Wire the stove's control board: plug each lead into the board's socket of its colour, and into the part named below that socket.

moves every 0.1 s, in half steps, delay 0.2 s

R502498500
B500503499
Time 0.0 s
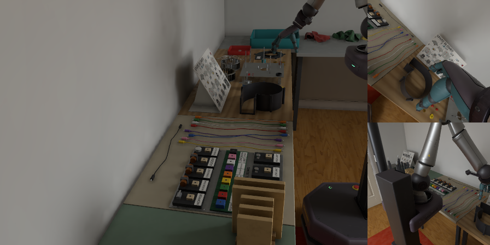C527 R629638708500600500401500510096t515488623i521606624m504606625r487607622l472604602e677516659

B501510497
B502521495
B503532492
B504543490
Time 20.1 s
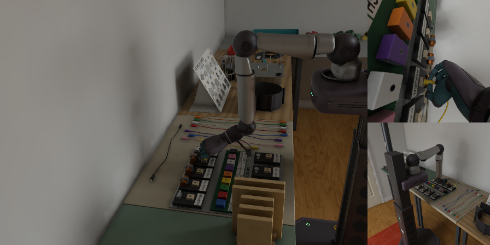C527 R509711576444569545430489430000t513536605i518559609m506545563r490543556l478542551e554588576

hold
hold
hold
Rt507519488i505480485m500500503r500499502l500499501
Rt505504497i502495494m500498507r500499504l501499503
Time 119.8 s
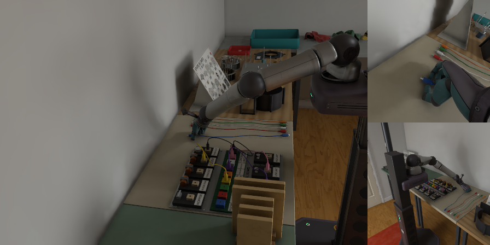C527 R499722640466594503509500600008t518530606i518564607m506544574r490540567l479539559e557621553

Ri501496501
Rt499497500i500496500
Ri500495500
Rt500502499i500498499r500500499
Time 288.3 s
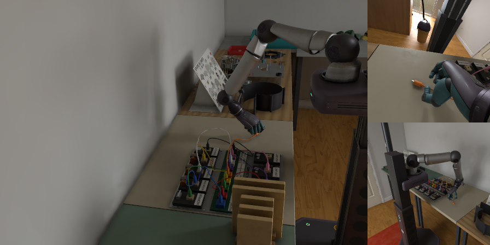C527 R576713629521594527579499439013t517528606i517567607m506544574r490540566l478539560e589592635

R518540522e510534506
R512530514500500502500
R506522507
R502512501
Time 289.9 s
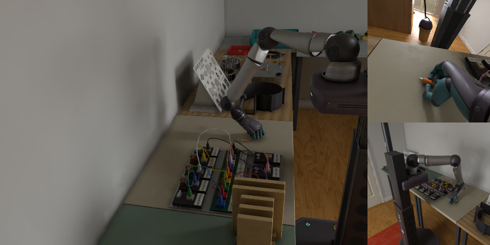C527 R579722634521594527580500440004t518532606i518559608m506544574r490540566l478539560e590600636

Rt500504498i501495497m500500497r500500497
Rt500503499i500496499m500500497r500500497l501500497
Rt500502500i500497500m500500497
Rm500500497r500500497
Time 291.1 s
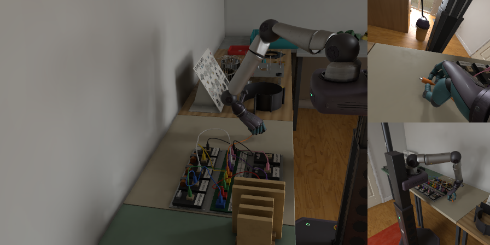C527 R578713627518596524577501437003t518533606i519558608m506545565r490541558l479541553e592592637

R503392408493536551500t500505497i501494497r500501498e613378521
R504390387504538557500t500506497e600364495
R507398372511538559500i501493496m500500499r500501499l500500499e565356463
R504420371514532554500t500507497e518370440
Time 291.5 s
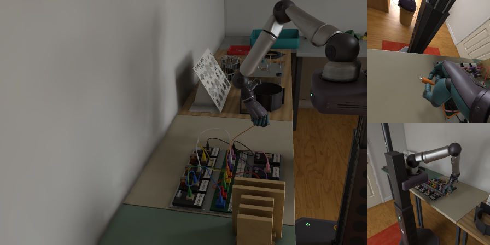C527 R578696613496599516562515423002t518534606i519558608m506545564r490542557l478542552e607574642

R502442380512526547500i501492496e469386417
R499462391508520539500t501508497r500501499
R498488403499514535500
R496518412486508535500t501507497
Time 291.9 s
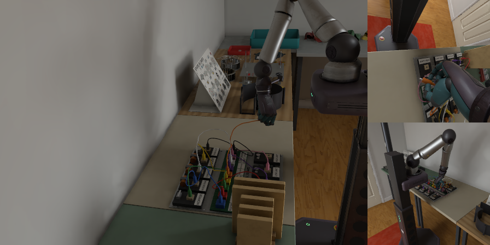C527 R577682593470591528538538416002t518534606i518557608m506545563r490542556l478542551e612550633

R493542425477504533500t501504498i501495498e369524406
R493560450461500535500t501503499i501496499e413582498
R493572473447496534500i501496498m500500501r500500501l501500501e469630582
R498576490431494536500t500504498i501495497e513660631
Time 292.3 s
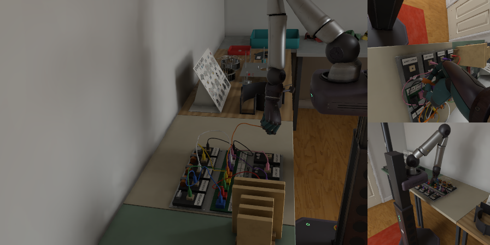C527 R575685577454586523526538411002t518534606i518557608m506545563r490543556l478542551e591542612

R501574496424494534500t500505498i501494497
R507568496430494526500t500506497i501493497m500500499
R507562496451494517500i501494497r500500499l500500499
R505548497471496509500t500504498i500496498
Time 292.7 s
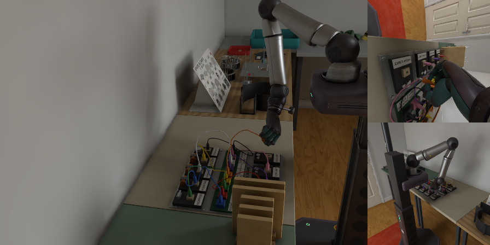C527 R573698574436576489523506403002t518534606i519557608m506545564r490543557l479542552e588567628

Rm500500501r500499500l500499500
R501510498497500503500i501496498
Rm500500502r500500501l500500501
hold
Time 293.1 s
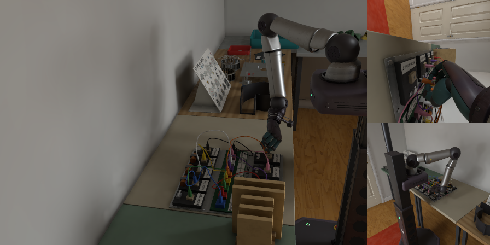C527 R574705573433570475526490404002t518534606i518558608m506545563r490542556l478541551e589585634

hold
hold
R505504505
R510510508
R512516507
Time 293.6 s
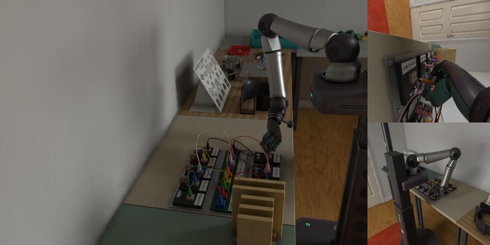C527 R574705573432569475525490404002t518534606i519558608m506545565r490543557l478541552e590586635

R511516503
R513512501
R513504501
R517502502
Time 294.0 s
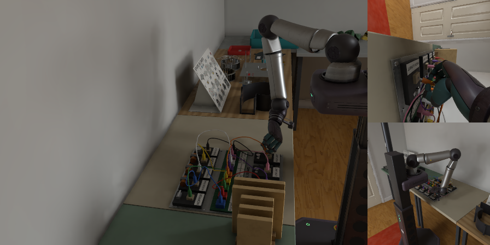C527 R576708574432569475525490404002t518534606i519558608m506545565r490543557l478541552e590588635

R521500501i501495497
R519502501t501505498i501494497m500500499
Ri501493496r499500499l501500499
Rt501507497i501492496m500500498
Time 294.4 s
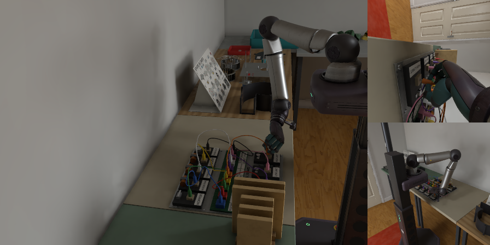C527 R578708574432569475525490404002t517534606i519558608m506545565r490543557l478541552e591589636

Rt501508497l500500499
Rt501508496
Rr500501499
Rt502516492i503485491m500500501r500500501l501500501
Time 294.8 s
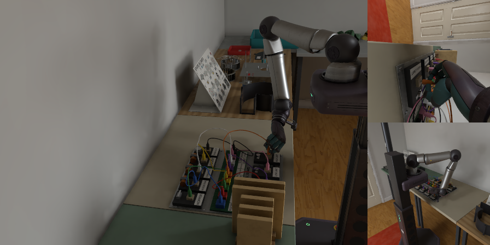C527 R579708575432569475525490404002t517534606i518557608m506545563r490543556l478541551e592589637

Rt504524485i506478484
R504502499t504527482i506475481l501500500
Ri506475480r500500499
R504508499t504527481i506474479m500500499l500500499
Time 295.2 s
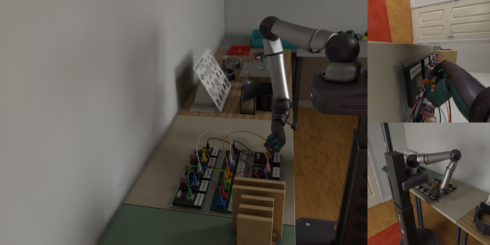C527 R579708575432569475525490404002t517534606i518557608m506545564r490543557l478541552e592589637

R504516499r500501499
R504522499499500502500
R504524499499500504500
R502518500500500502500
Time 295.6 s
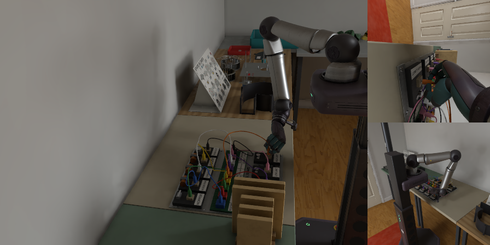C527 R579709575432569475525490404001t516535606i518558609m506545563r490543556l478541551e592590637

R501512498502500493500
R501512498504500491500
R501512498501500496500
R501508498500500502500
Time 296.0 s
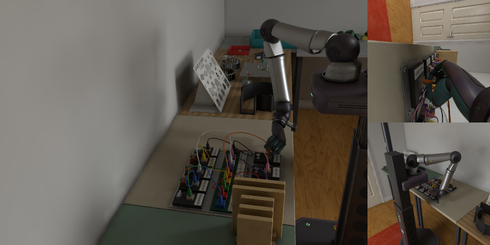C527 R579711575432568475525490404001t515536606i518558609m507545563r490543556l478541551e592592637

R501504498
R501500498
R501498498
hold
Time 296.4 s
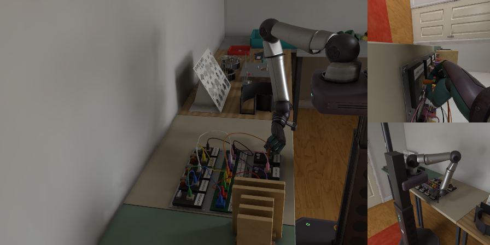C527 R579711575432569475525490404001t515536606i518558609m507545563r490543556l478541551e591592637

R501498498
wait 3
Rt504517490i503484487m500500503r500499502l500499501
R502500500t502497498i500504496m500500506r500498506l501498505
Rt500485501i497517499m500501508r500497508l501497506
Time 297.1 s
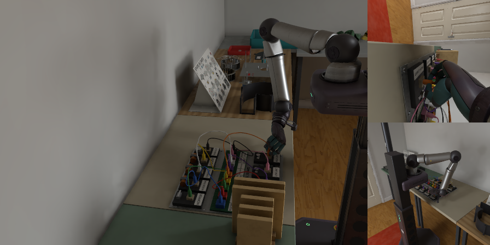C527 R579711575432569475525490404001t515536606i519558609m507545563r490543556l478541551e592591637

Rt499482501i497520499m500500506r500499504l501499507
Rt498483501i497517501m500500505r500500503
Rt499493500i499506500r500500504
Rt501498499m500500503r500499505
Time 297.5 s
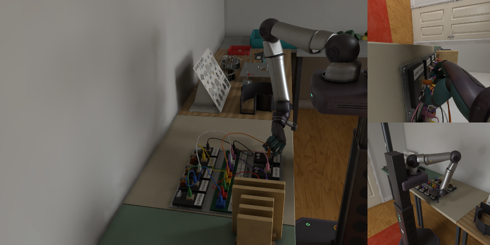C527 R579711575432569475525490404023t516521607i516574607m507545571r490541563l479539558e592591637

R502496500t501500500i500499500m499500503r500500505
R507478502i500499500m499500503r500500503
R514458507501504498500m499499503e516458504
R521436517502512493500m500499501e527426508
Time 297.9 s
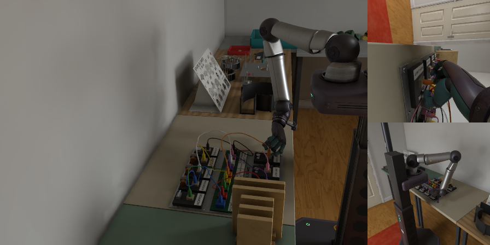C527 R580710575432569475525490404028t516517607i516577607m506544574r490540568l479539559e592591637

R522422529505522488500r500500498
R515414552506530484500m501500499
R506412573508536482500r500500498
R490416599507540478500
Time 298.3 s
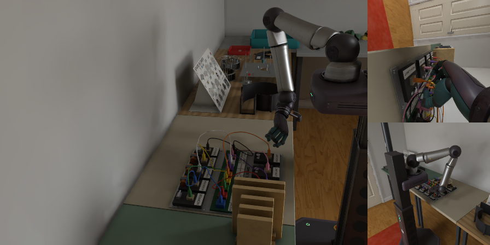C527 R583699579434573482517491402028t516517607i516577607m506543575r490540568l479539559e595580638

R475422622504544476500r500500499
R462432642504546474500
R454440650502546475500
R449450649500546475500
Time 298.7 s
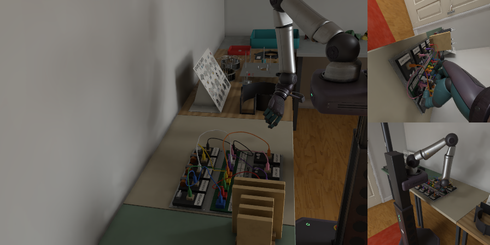C527 R581685598442582500491494401028t516517607i516577607m507543575r490540566l479539559e600558632

R451456640498546476500
R457464629498544478500
R461474615497540480500
R467492595497532482500
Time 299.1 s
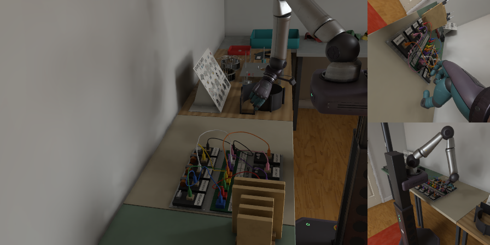C527 R573677624458590513464497407028t516517607i516577607m507543575r490540566l479539559e600546623

R476506574497526486500
R486510543498516492500e494516508
R495504520e502508508
hold
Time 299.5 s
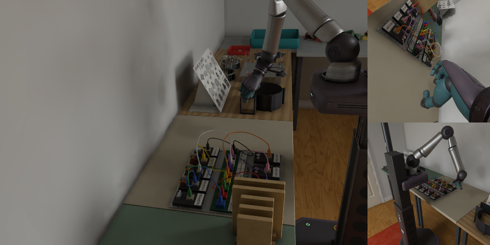C527 R568676641471594518447500415028t516517607i516577607m507543575r490540566l479539559e597546621

hold
R501500498
R498500492t501506500i501493500
R490500476i501490500
R478498454500496502500i501495500
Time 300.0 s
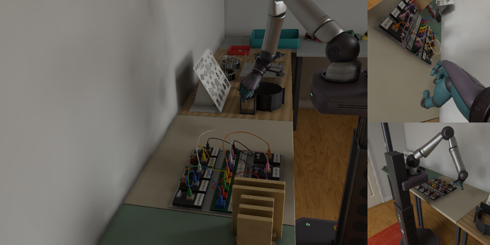C527 R567676642471594519445500416028t516517607i516577607m507543575r490540566l479539559e598547622

R468496432501490506500i500495500
R459496413502482508500i500498500
R449492397505476511500
R439488383503472514500t500503500
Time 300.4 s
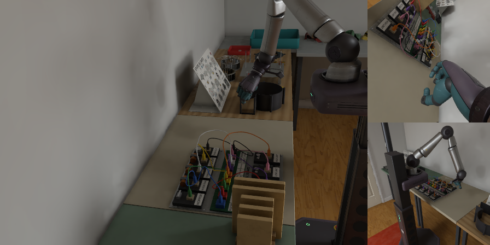C527 R564676636470594518447500415018t517523607i517569608m507543575r490540566l479539559e596545620

R431484367504470516500t500500499i500499500
R425478354502468516500t500506498i501493498m500500498r500500498l500500499e479482458
R421472343502466516500t500502500i500499500m499500500r500500499l500499500
R419470337501464518500t501507499i501494498m500500498r500500499l500500499
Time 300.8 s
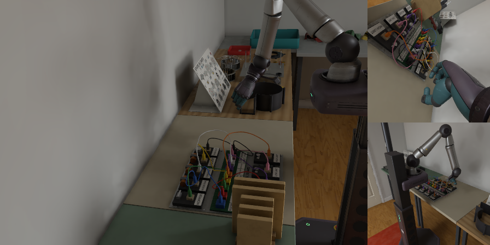C527 R553675617461591515461498408015t517525607i517567608m507543575r490540566l479539559e592543614

R417472336499464519500t500500501i499504501m500500501r500500501l500500501
R417480336497464519500
R413492337497464519500
R411508339497464519500t500499500
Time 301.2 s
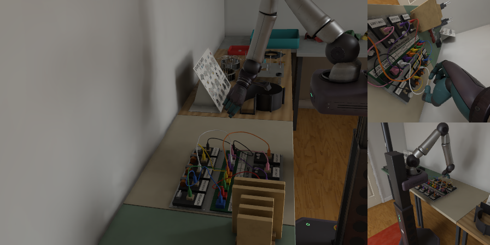C527 R538670588449586506481496402008t517529606i518562606m506543573r490540565l478539559e588540605

R409532346494464518500
R410554358494464518500
R415578379494466516500
R426594403494468516500e421628475
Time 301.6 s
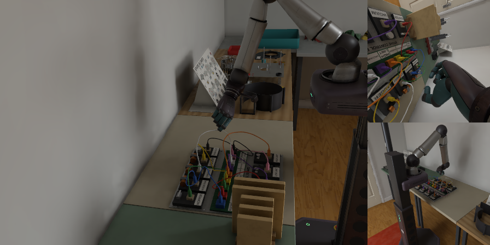C527 R522670560440580493504494400013t517527606i517567608m506543574r490540566l478539560e577546596

R439600429493472514500
R448600451493474514500
R459590469495480512500
R468582479496484507500
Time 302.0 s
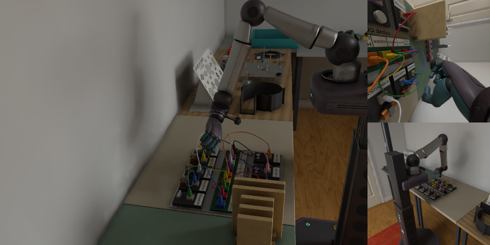C527 R507685540436574477524491403013t517527606i517567608m506543574r490540566l478539560e563566591

R474570486
R479562489499496502500
R483552492
R486542495
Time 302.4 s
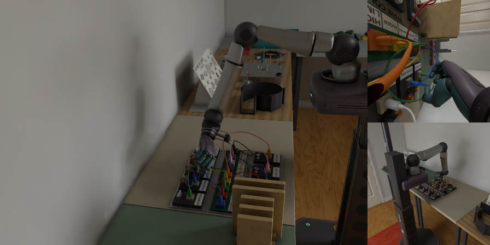C527 R500700534436570468535490407013t517527606i517567608m506543574r490540566l478539560e557585587

R489532497
R493522496
hold
hold
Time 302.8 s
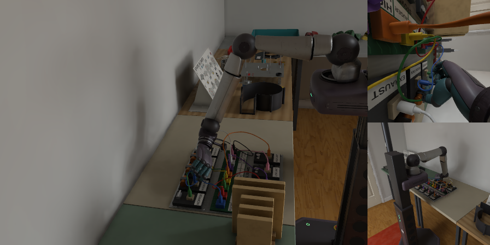C527 R497709533435569468535490407013t517527606i517567608m506543574r490540566l478539560e555594584

hold
Rt501505500i501495500
hold
Ri501495500
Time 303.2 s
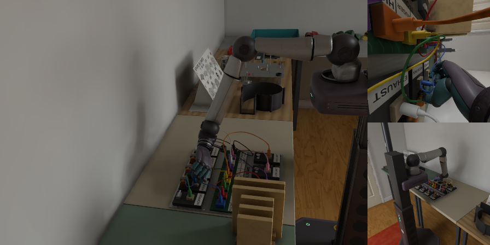C527 R497710532435569468535490407013t517527606i517567608m506543573r490540566l478539560e555595584

Rt500498500i500495500
Ri500495500
Ri500495500
Ri501495500
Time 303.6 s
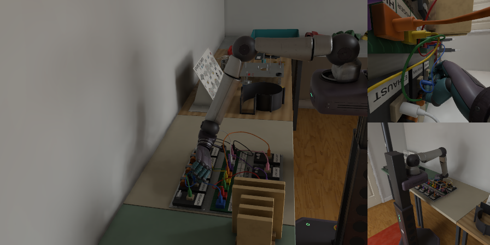C527 R497710532435569468535490407008t517529607i518561608m506544574r490540566l478539560e555595584

Ri501495500
Ri501495500
Ri500495500
Rt501508497i501494496m499500500r500500499l501500499
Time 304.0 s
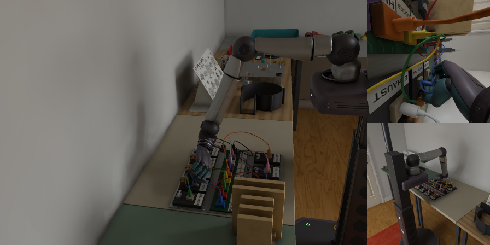C527 R497710532435569468535490407007t517527607i519555608m506543573r490540566l478539560e555595584

Rt502519492i503485489m500500497r500500497l501500497
Rt504528485i506478481
Rt504528483i506476480m500500497r500500497
Rt503527482i506475478m500500497r500500497l501500498
Rt504527481i507474477m500500497l501500498
